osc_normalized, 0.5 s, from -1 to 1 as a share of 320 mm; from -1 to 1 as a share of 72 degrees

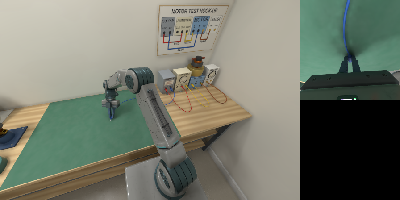R 507 267 18, -47 18 -86, -36 -93 0, 12. Base. Camera 3 127 609, 69 -21 -70, -29 -96 0

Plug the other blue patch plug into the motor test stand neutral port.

[-0.022, -0.193, 0.187, 0.001, 0.004, -0.231, 1.00, 0.000, 0.000, 0.000]
